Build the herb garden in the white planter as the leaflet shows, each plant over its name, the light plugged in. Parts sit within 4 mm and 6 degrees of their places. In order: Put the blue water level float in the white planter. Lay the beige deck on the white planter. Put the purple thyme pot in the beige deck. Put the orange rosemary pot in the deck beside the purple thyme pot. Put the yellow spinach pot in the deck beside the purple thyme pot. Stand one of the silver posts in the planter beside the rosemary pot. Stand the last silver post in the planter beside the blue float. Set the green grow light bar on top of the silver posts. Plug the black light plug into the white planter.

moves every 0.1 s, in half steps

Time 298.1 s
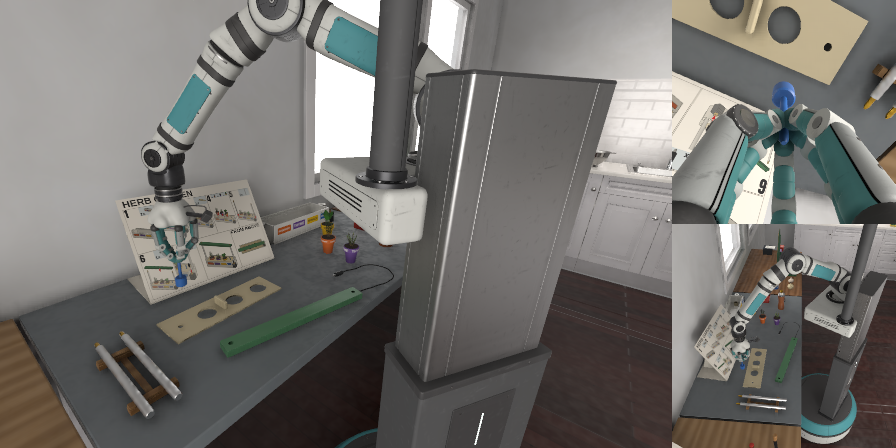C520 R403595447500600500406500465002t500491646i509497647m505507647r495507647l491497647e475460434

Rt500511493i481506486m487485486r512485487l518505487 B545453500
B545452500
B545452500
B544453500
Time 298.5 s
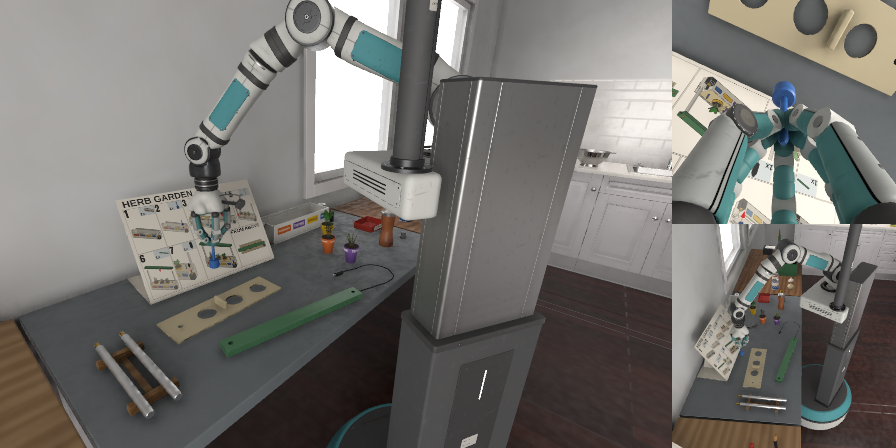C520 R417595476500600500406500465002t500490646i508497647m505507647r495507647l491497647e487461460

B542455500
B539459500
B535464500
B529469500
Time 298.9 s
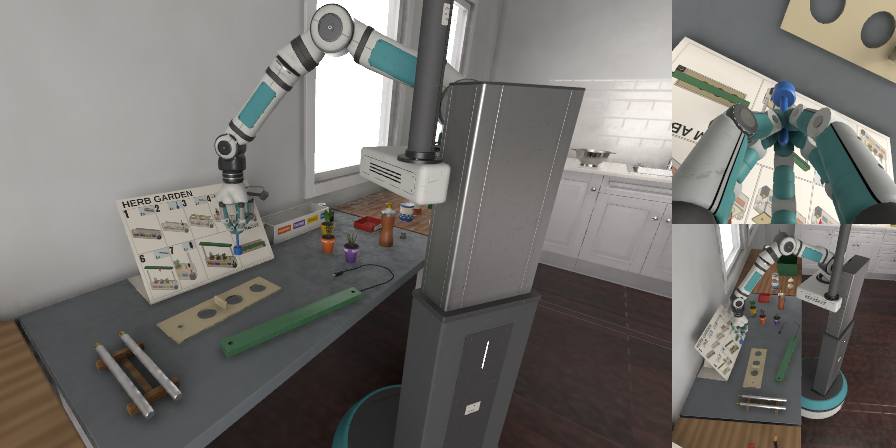C520 R427595496500600500406500465002t500490646i508497647m505507647r495507647l491497647e498461482

B523475500
B517482500
B510490500
hold
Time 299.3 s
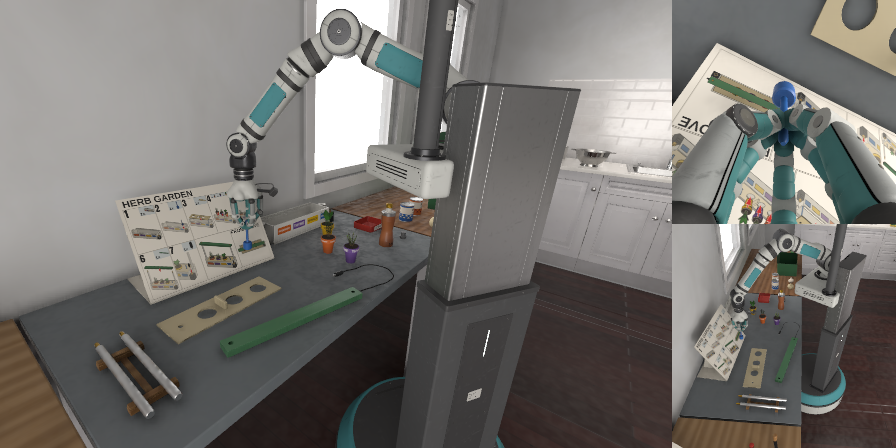C520 R432595506500600500406500465002t500490646i508497647m505507647r495507647l491497647e503461493

hold
hold
Rt500511494m488484488l518506488
hold
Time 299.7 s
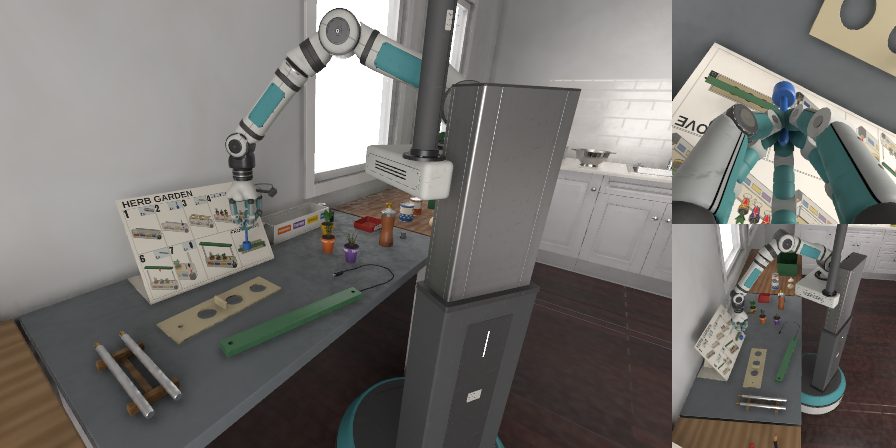C520 R432595506500600500406500465002t500490646i509497647m505507647r495507647l491497647e503461493

hold
hold
hold
R504480499
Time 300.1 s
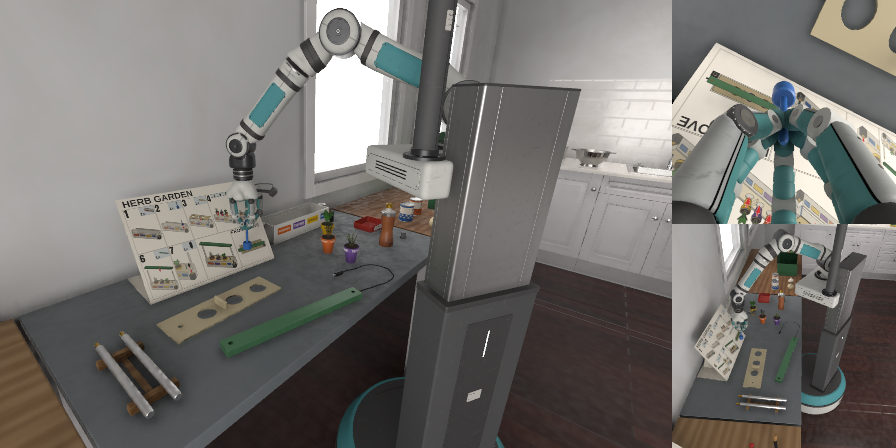C520 R432595506500600500406500465002t500490646i509497647m505507647r495507647l491497647e503461493

R504460501
R508442513
R512434529
R524438553
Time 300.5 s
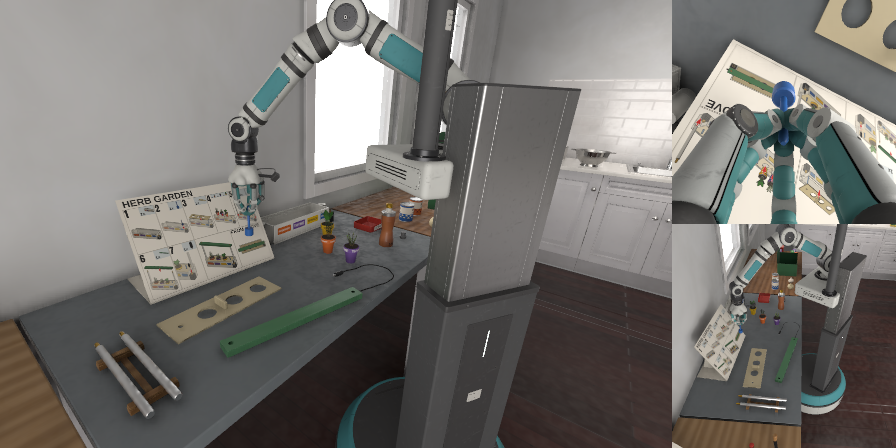C520 R434583511500600500406500465002t500490646i509497647m505507647r495507647l491497647e508453494

R531450574
R537468588498498498500
R538480591i481505486m488484486
R538488593
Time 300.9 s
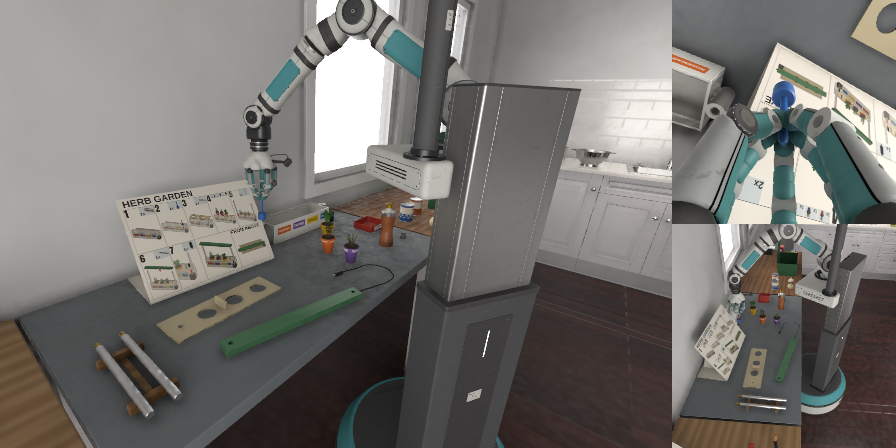C520 R440577527500600499407500464002t500490646i508497647m505507647r495507647l491497647e514448502

R540492593500500500500
R540498593
R538500593500500500500
R538502593500498498500
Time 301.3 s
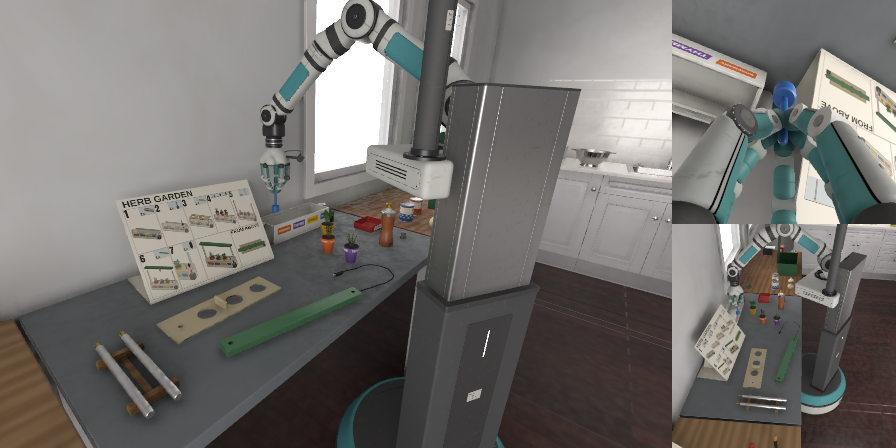C520 R449577551500600498407500464002t500490646i508497646m505507647r495507647l491497647e518448512

R538502593
R540506593500500500500
R540508591
R538508591500500500500
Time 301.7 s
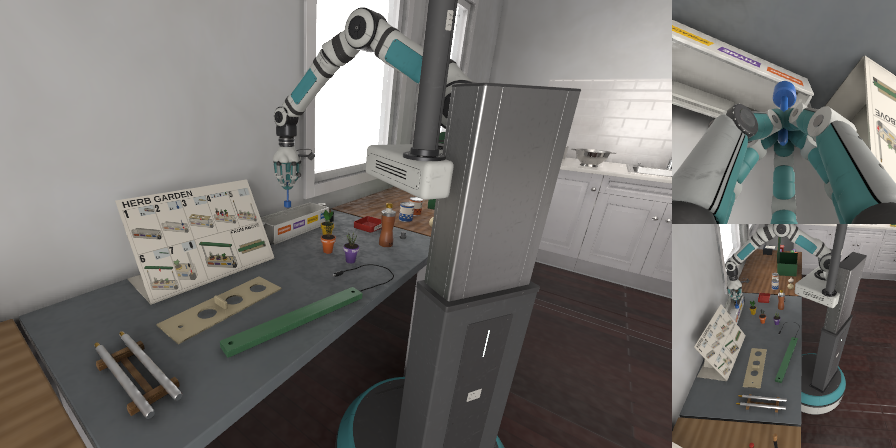C520 R457578569501600497407500463002t500490646i508497646m505507647r495507647l491497647e521453523

R538510593
R540512593500498500500
R540514591
R538516591500500500500
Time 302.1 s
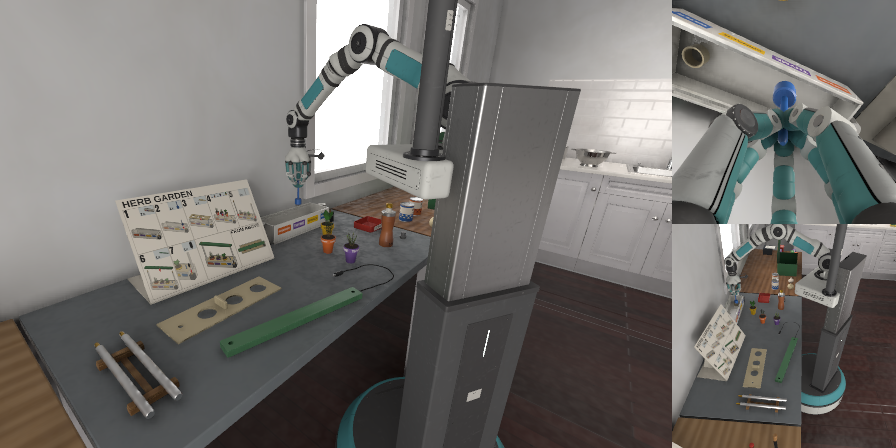C520 R465581590501600496407500462002t500490646i508497646m505507647r495507647l491497647e525460534

R538518591498500500500
R537520590
R537524590
R537532586500498498500
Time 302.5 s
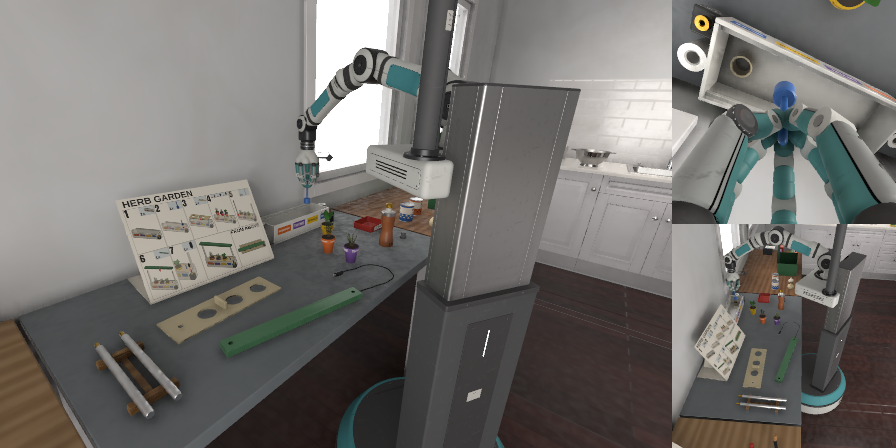C520 R473586610501600495407499462002t500490646i508497646m505507647r495507647l491497647e528473544

R534542580
R527552561
R518558540
R511550519
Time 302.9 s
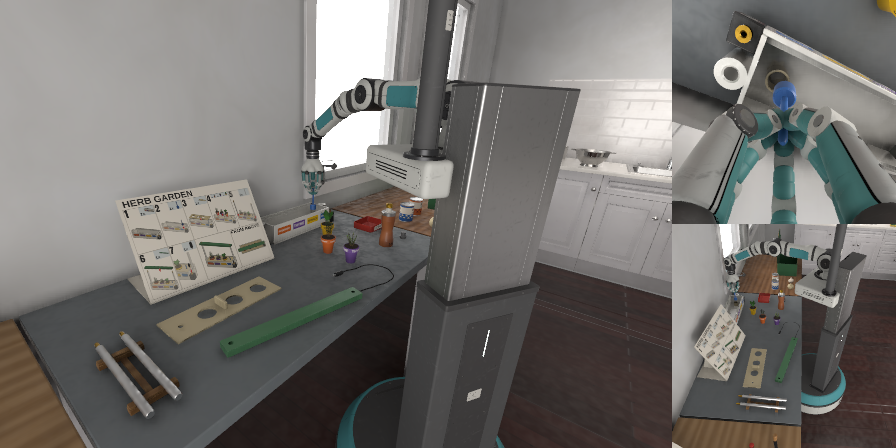C520 R479599625502600494408500462002t500490646i508497646m505507647r495507647l491497647e531494551

R505536503
R502516500
Ri481506488
hold
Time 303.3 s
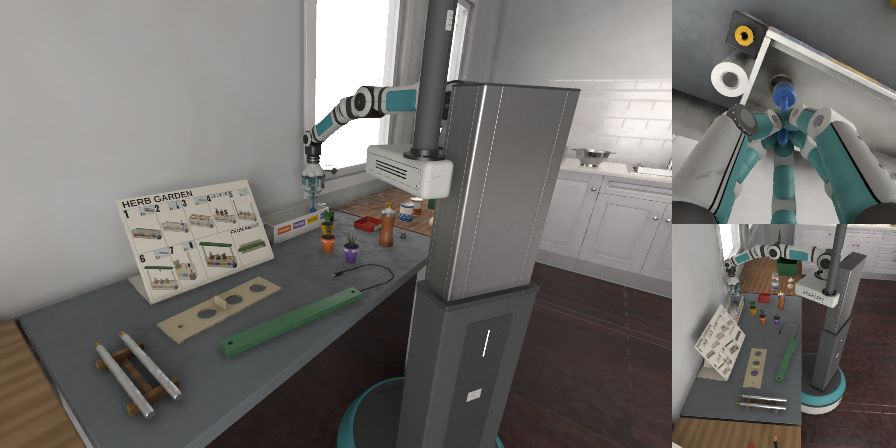C520 R479603625502600495408500462002t500490646i509497647m505507647r495507647l491497647e531500551

hold
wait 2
R501498496
hold
hold
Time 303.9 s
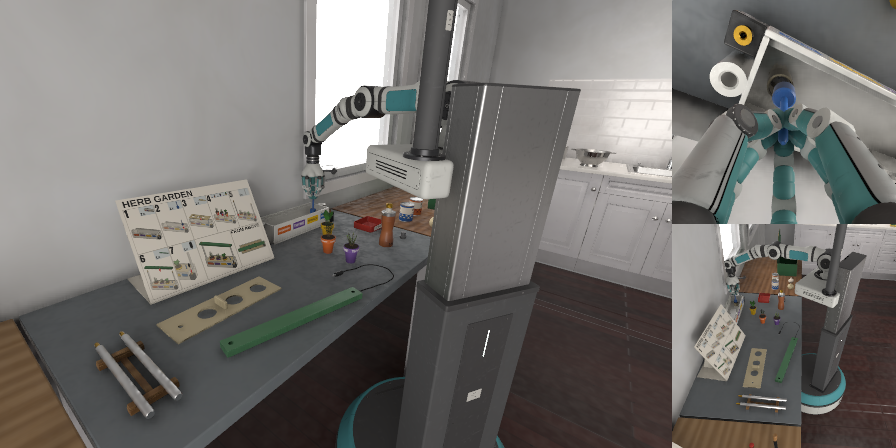C520 R479603625502600495408500462002t500490646i508497647m505507647r495507647l491497647e531500551

R504496497
hold
hold
R504502497502500500500
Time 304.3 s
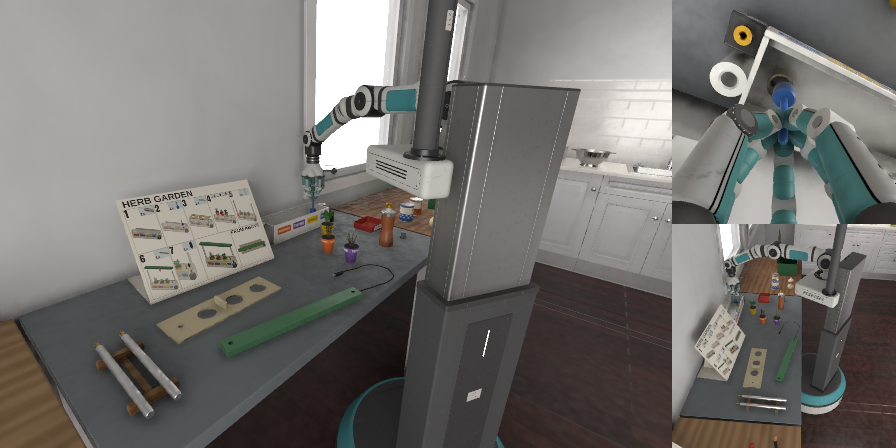C520 R479603625502600495408500462002t500490646i508497647m505507647r495507647l491497647e531499551

R506506499504500499500
R506506499504500499500
R504506497504500499500
R504506497
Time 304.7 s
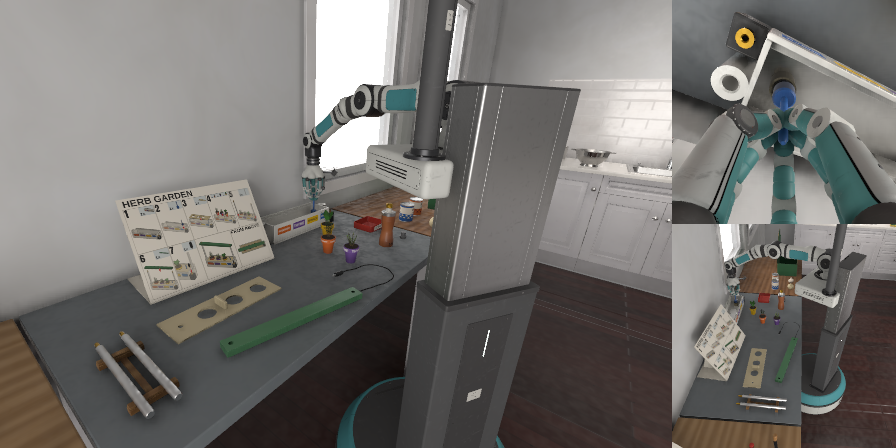C520 R479605625503600498408502462002t500490646i508497647m505507647r495507647l491497647e531499551

R504506497
R504508499
R504508499
R504508497
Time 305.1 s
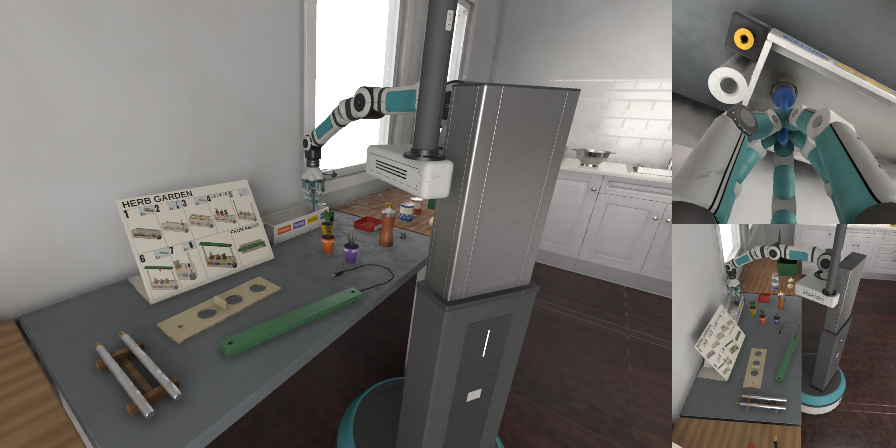C520 R479607625503600498408502461002t500490646i508497647m505507647r495507647l491497647e531501551

R504508497
R502508498
R502506498
R504506497
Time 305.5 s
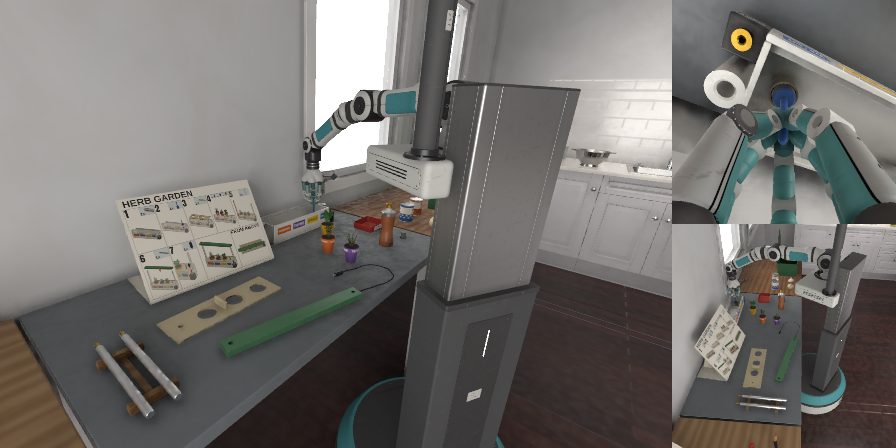C520 R479609625503600498408502461002t500490646i508497647m505507647r495507647l491497647e531503551

R504508497
R504508497
R504508497t499512493i481506486r511485488
R504506497
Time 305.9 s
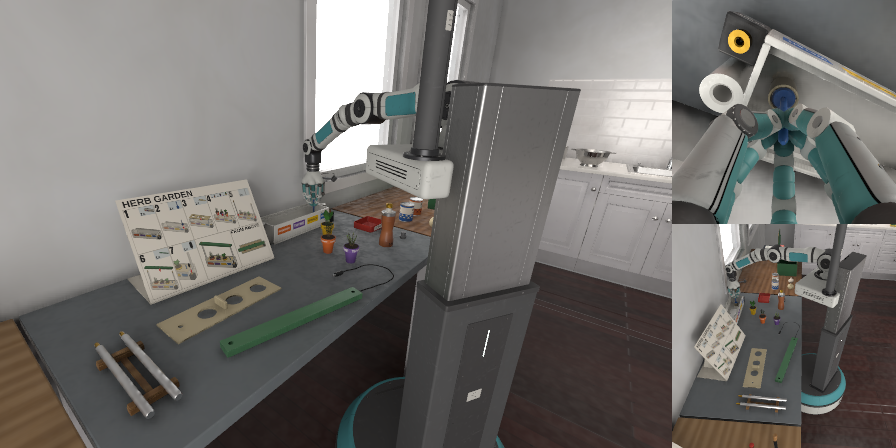C520 R479612625503600498408502461002t500490646i508497647m505507647r495507647l491497647e531505551

R504506497
hold
R504500497
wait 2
Rt500506497i490503494m494492494r506492495l510503495
R504498497t500501500i499500500m500499500r500499500l501500500
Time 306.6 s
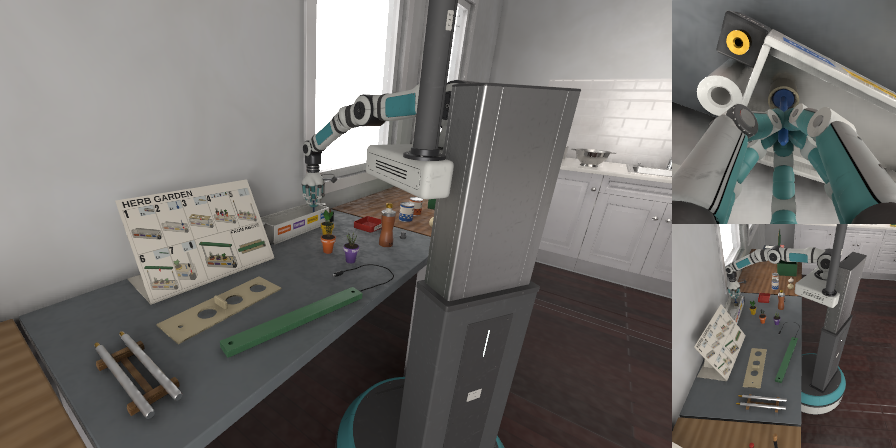C520 R479613625503600498408502461003t500490646i509497647m505507647r494507647l491497647e531506551

R504496497t500499500i501500500m500501500r500501500l499500500
R504494497r500500499
R502480498t500499499i500500499m500500499r500500499l499500499
R501462496t500499499i500500499m500500499r499500499
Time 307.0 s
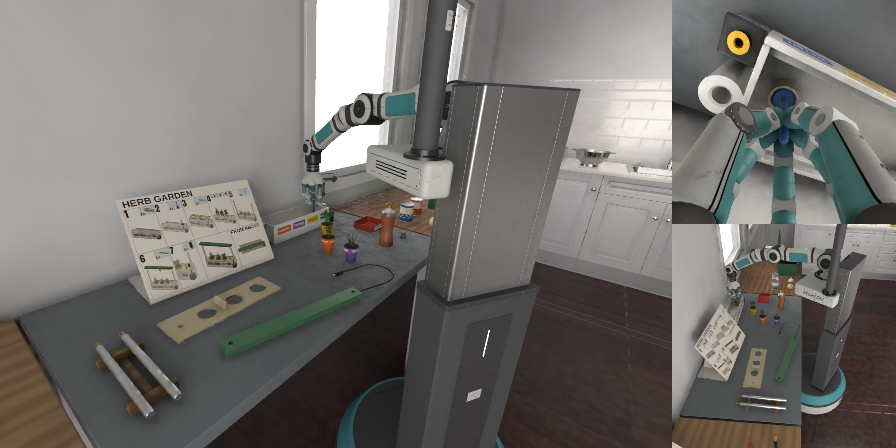C520 R479611625503600498408502461006t500488647i511497647m506509647r493509647l489497647e531504551

R501442490t500495499i504498499m503504499r497504499l495498499
R498432476t500490500i509497499m506508499r494508499l491497499
R488436447500496500500t500489501i511496500m507510500r493510500l489496500
R480450418500492500500t500489501i512496501m507510501r493510501l489496501
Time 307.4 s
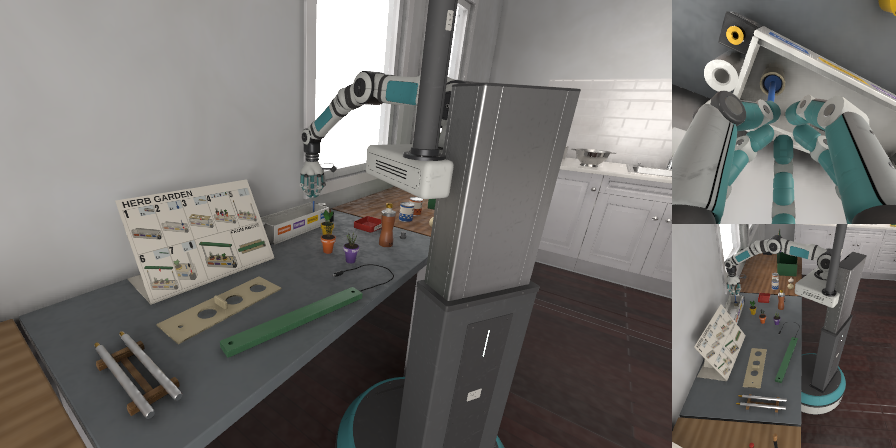C520 R478600622503600498408502461019t500481646i516495646m509513646r490513646l484495646e529486549

R474464403500492500500t500490501i511497501m507509501r494509501l490497501
R473474399500492500500t500490500i511497500m507509500r494509500l490497500
R473482397500492502500t500490500i511497500m507509500r494509500l489497500
R475484397498492502500t500489500i511496500m507509500r493510500l489496500
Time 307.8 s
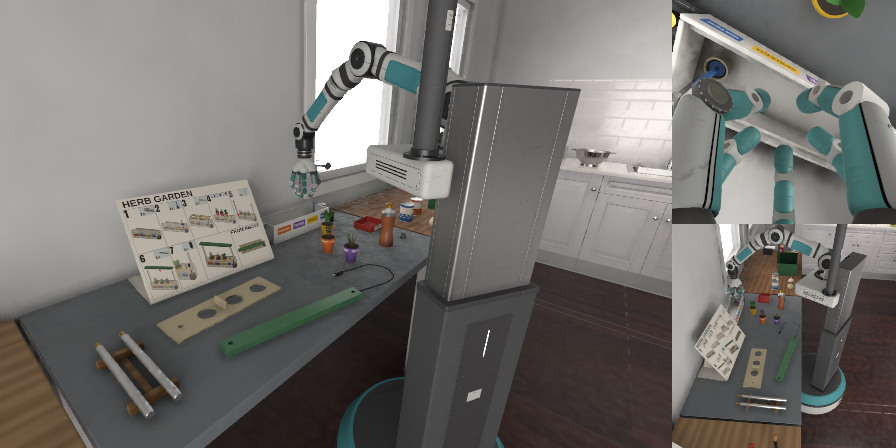C520 R472593601503600499411502455046t500468647i529491646m518525647r482524646l471491646e525468539

R475486397498492500500t500489500i511496500m507509500r493510500l489496500
R473490397500492500500t500489500i511496500m507510500r493510500l489496500
R470492395500492500500t500489500i511496500m507510500r493509500l489496500
R472492395498492500500i509497500m506508500r495508500l491497500
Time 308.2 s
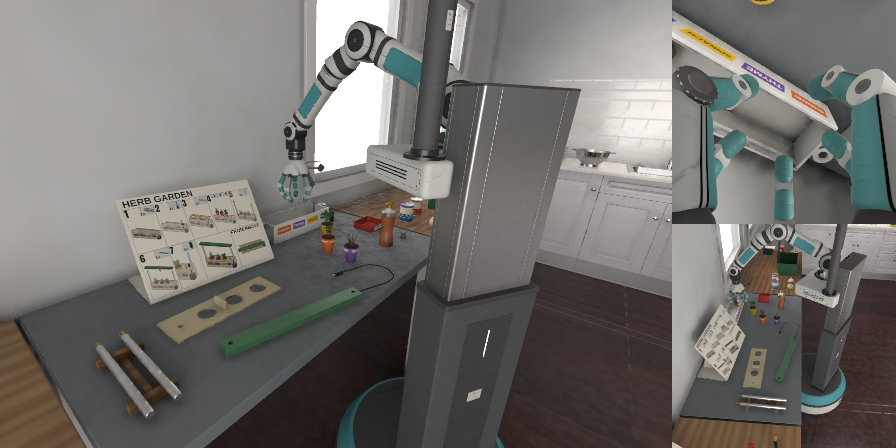C520 R464591575502600500414502449077t500452647i544486647m527537647r473537647l456486647e521458528

R473492397498492500500
R473494397500492502500
R473496397500492502500r499501500
R472498395498492500500
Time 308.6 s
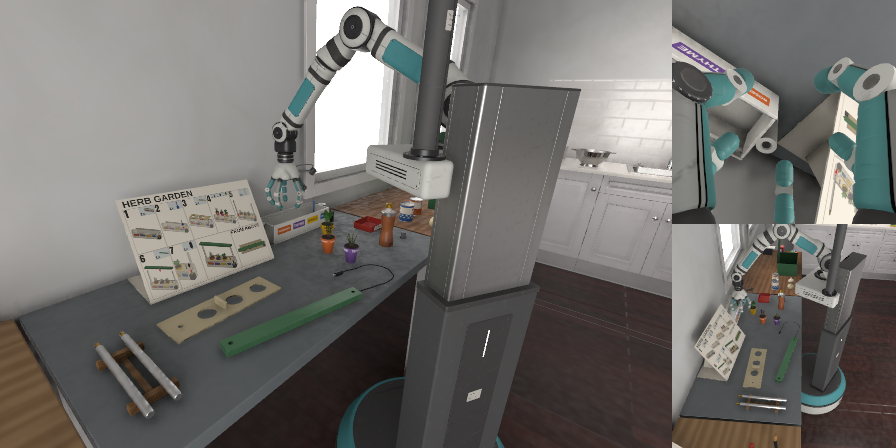C520 R457590552502600500417501444087t500449647i549484647m531542647r470542647l451484647e517453516

R472498395498492500500
R473498397500492500500
R473498397500492502500
R471500397498492502500
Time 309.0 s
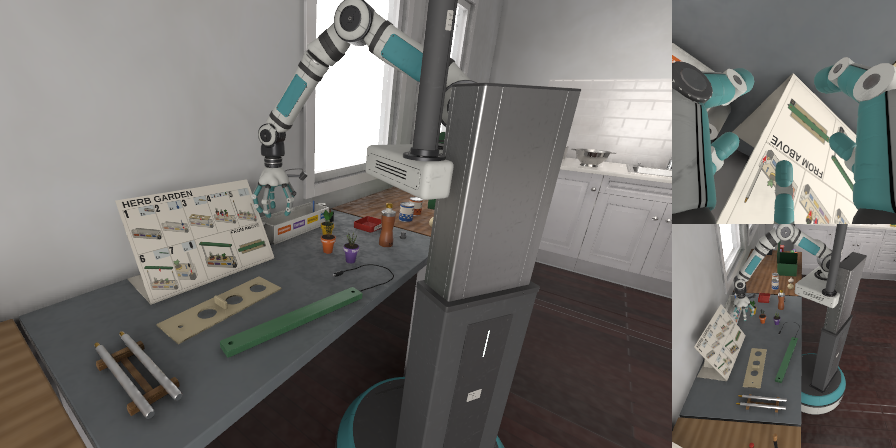C520 R450590529501600500421501439088t500449647i549484647m531542647r470542647l451484647e513451505

R473502397498492500500
R473502397500492500500
R472502395500492502500
R472504395498492502500
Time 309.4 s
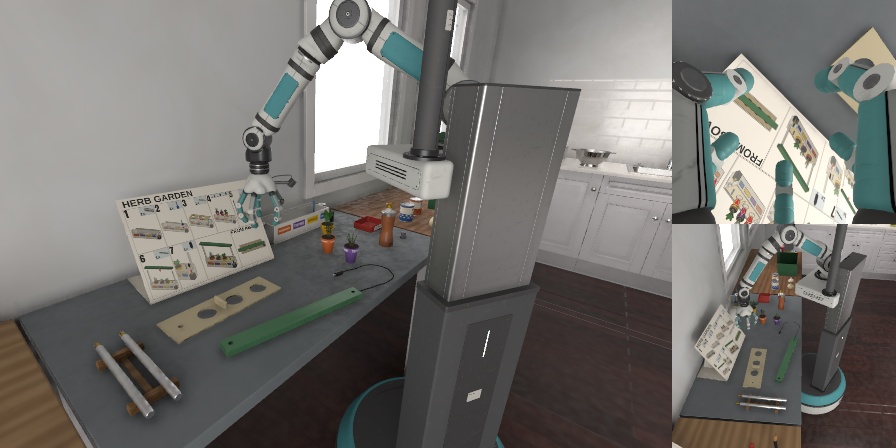C520 R443591506501600500425501434088t500449647i549484647m531542647r470542647l451484647e509451493

R473506397498492500500
R473508397498492500500
R473510397500492502500
R473512399500490502500
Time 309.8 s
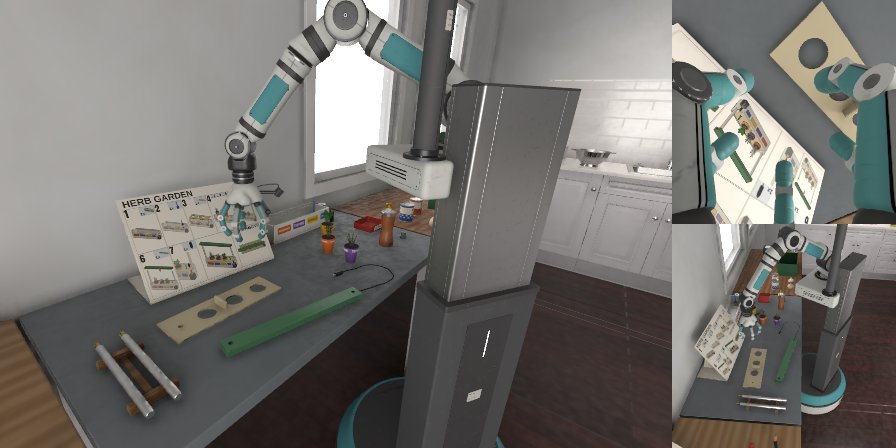C520 R436593483501600500429501430088t500449647i549484647m531542647r470542647l451484647e505455481

R473518399498490502500
R471522399498492502500
R474532403498490500500
R477542410500490500500
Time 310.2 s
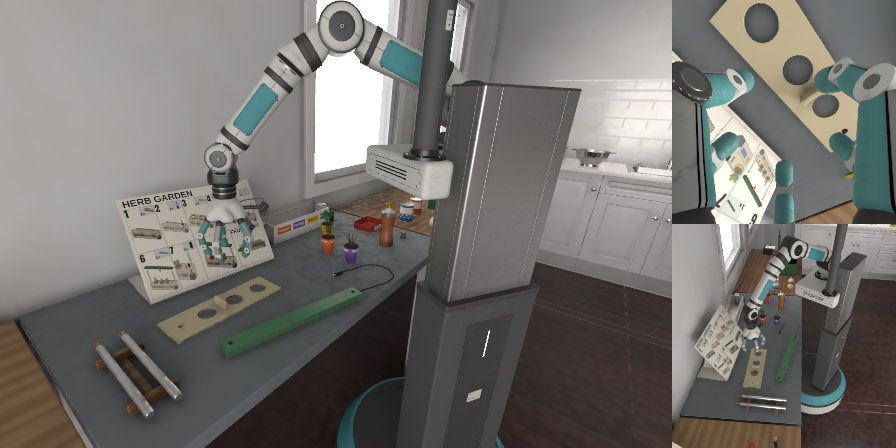C520 R429599461500600500434500425088t500449647i549484647m531542647r470542647l451484647e501464469

R482556432500492502500
R489564455498494502500
R495556479
R499540494
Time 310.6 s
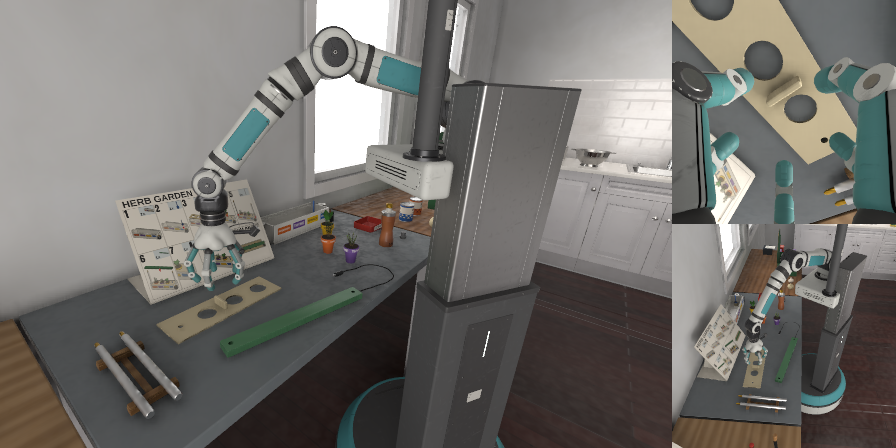C520 R426612450500600500438500422088t500449647i549484647m531542647r470542647l451484647e497477463

R502518502
R504504501
hold
hold
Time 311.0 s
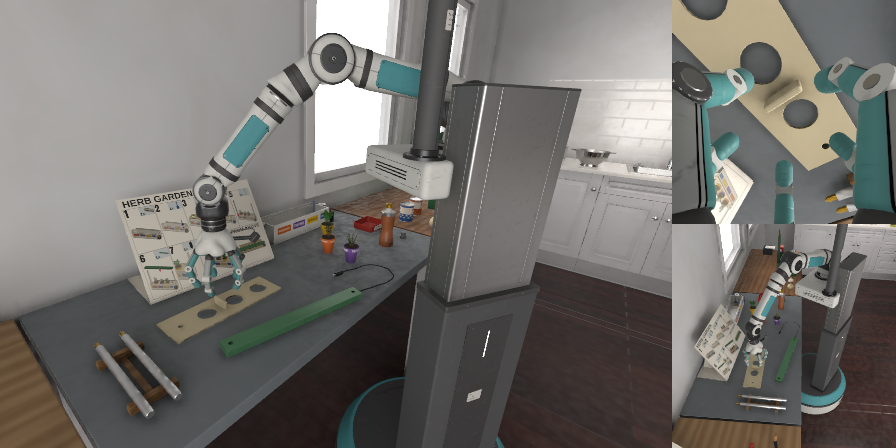C520 R426615450500600500438499422088t500449647i549484647m531542647r470542647l451484647e497478463

hold
hold
R501498504
hold
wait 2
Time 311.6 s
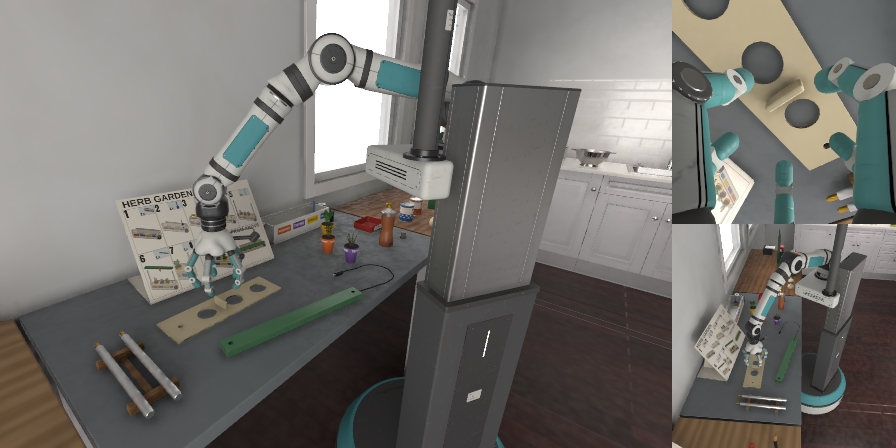C520 R426615451500600499438499422088t500449647i549484647m531542647r470542647l451484647e497479463

R502514502t500504500i497501500m498497500r502497500l503501500
R500530502t500506500i495502500m497496500r503496500l505502500
R500540500m497496500r503496500
R500542500t500506500i495502500m497496500r503496500l505502500
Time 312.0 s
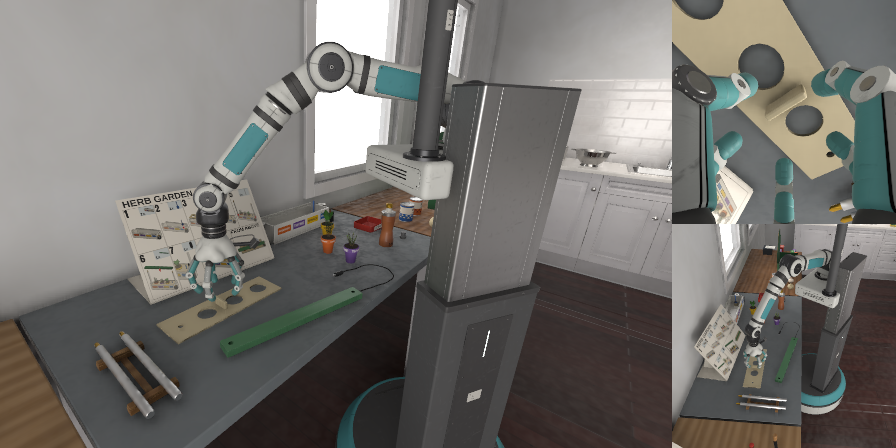C520 R426621451500600500438500422079t500454647i545485647m528539647r472539647l455485647e496484463

R502540500t500506500i495501500m497496500r503496500l505502500
R502534500t500506500i495501500m497496500r503496500l505502500
R502528500t500506500i495501500m497496500r503496500l505501500
R502524502t500506500i495502500m497496500r503496500l505501500
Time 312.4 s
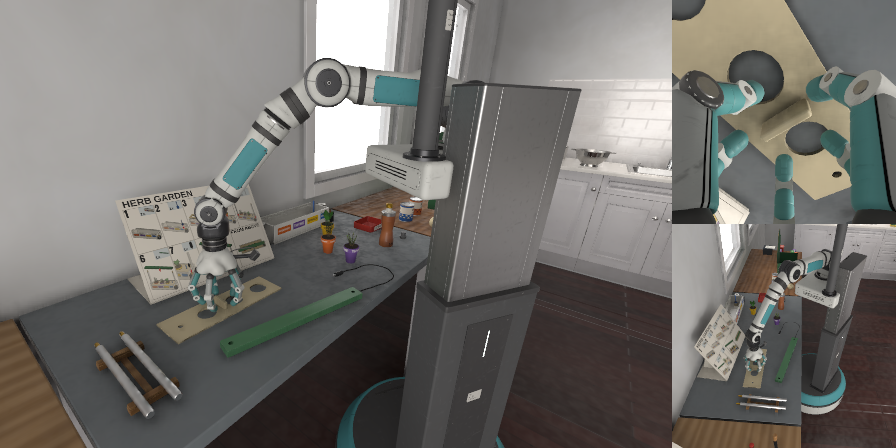C520 R425629450500600500438500422067t500461647i540487647m525534647r475534647l460487647e495491463

R502512502t500506500i495502500m497496500r503496500l505501500
R502502500t500506500i495502500m497496500r503496500l505502500
Rt500506500i495502500m497496500r503496500l505502500
Rt500506500i495502500m497496500r503496500l505502500
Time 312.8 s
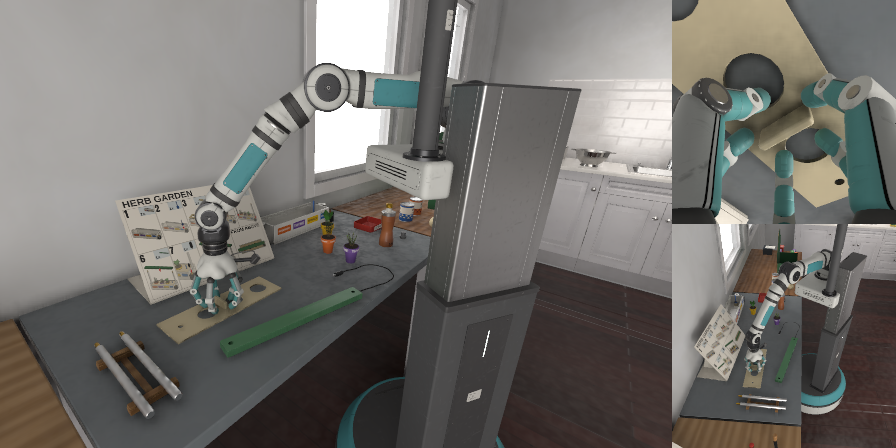C520 R425631450500600500438499422054t500469647i534489647m522530647r479530647l466489647e494493463

R502498502t500506500i495502500m497496500r503496500l505502500
Rt500506500i495501500m497496500r503496500l505502500
Rt500506500i500500499m497496500r503496500l505502500
Rt500506500i501500500m497496500r503496500l505502500
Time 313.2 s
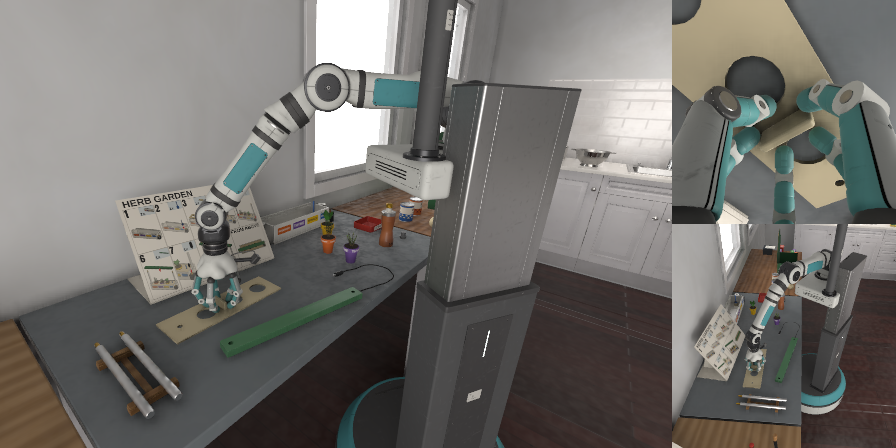C520 R425631451500600500438499422041t500476647i530490647m518525647r482525647l471491647e494493463

Rt500506500m497496500r503496500l501500500
Rt500506500m497496500r503496500l499500500
Rt500506500m497496500r503496500
Rt500506500m497496500r503496500
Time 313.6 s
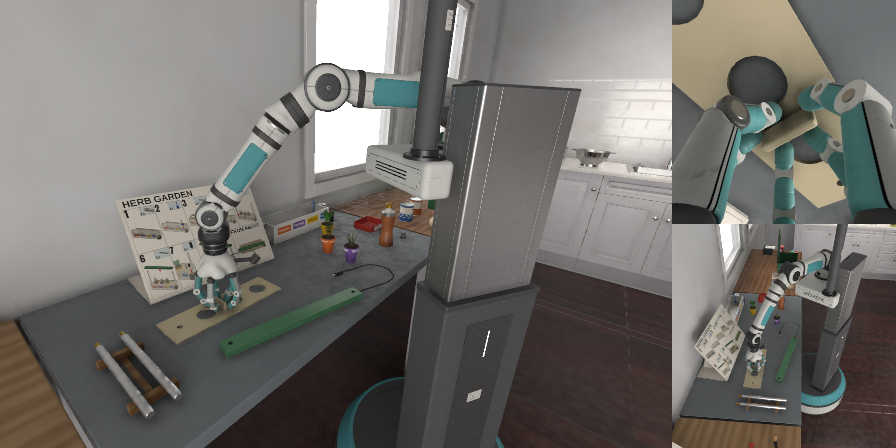C520 R425631451500600500438499422030t500483647i531490647m515521647r485521647l473491647e494493463

Rt500506500m497496500r503496500
Rt500506499m497495500r503495500
Rt500507499m496495500r503495500
Rt500506500m496495500r503495500
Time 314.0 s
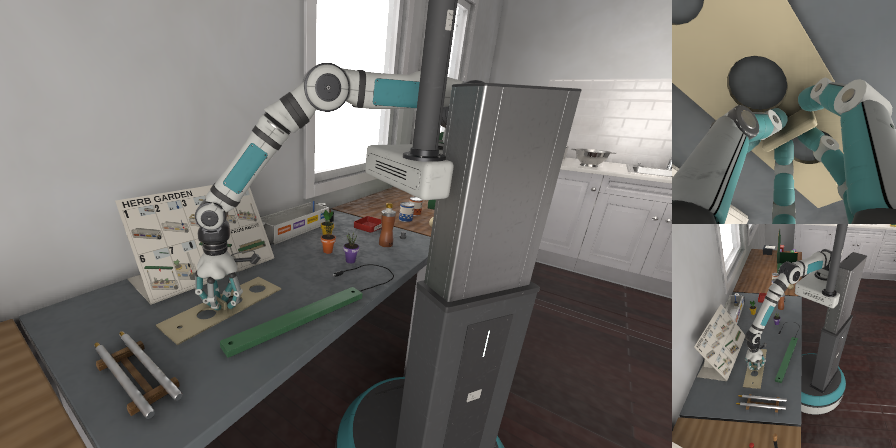C520 R425631451500600500438499422017t500490647i531490647m512516647r488516647l472491647e494493463

Rt500500499m496495500r504495500
Rt500506496i492502497m495493495r505493495l508502496
Rt500516489i478507490m487482486r513482486l522507489
Rt500525482i468510482m482475476r518475476l532510481
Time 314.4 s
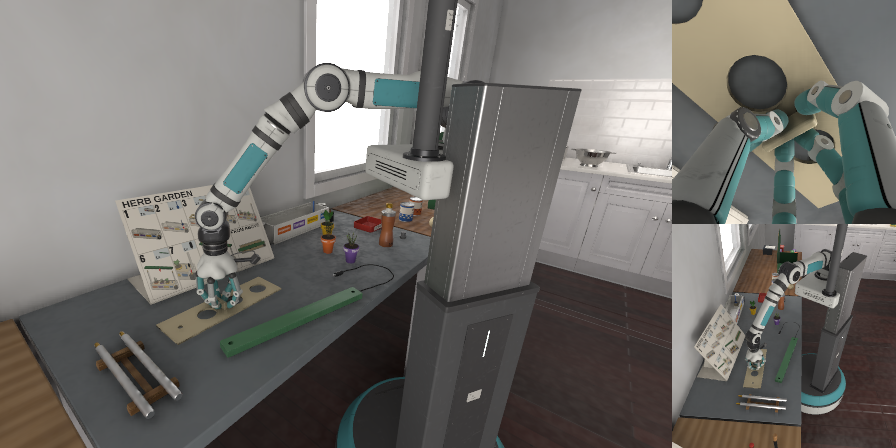C520 R425631451500600500438500422009t500493646i524491644m508512646r492512646l479492644e494493463

Rt500526480i475510484m482472474r518472474l526511483
Rt500526480i490508494m482471473r517471473l512510492
Rt500524481i495507496m483471472r517471472l509510493
Ri495508497
Rr517470472l509511493
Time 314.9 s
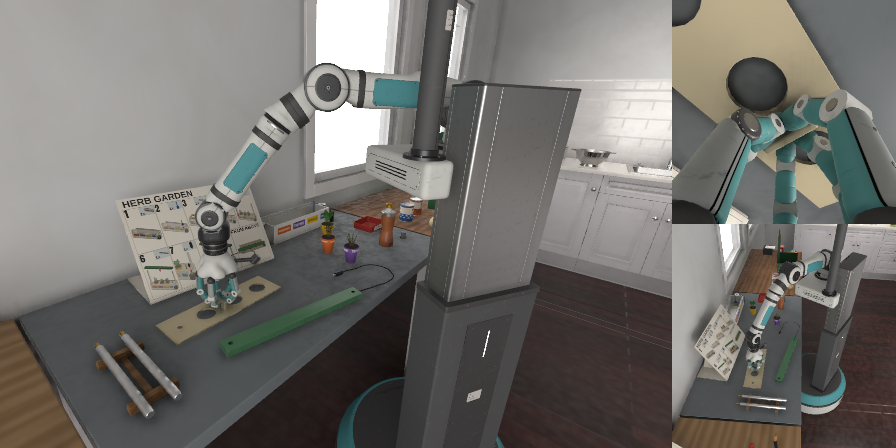C520 R425631451500600499438499422007t500494645i512493639m507512645r493512645l488493640e494493463

Ri496509497m483470472r516470472l508512494
R502494500
R502484500t500525480i497510496m483470471l507513493
R502468500i497510497r516469471l507514494
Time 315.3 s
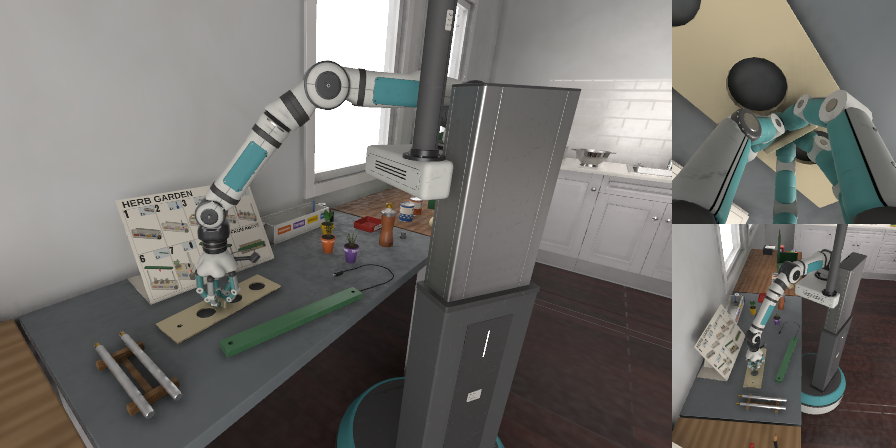C520 R425629451500600499438499422007t500494645i512493640m507512645r493512645l488493640e495492463

R504448499
R510432501i498511498m483469470r516468470l506514494
R517416504502502500500i499511498l505515495
R525404508502506500500
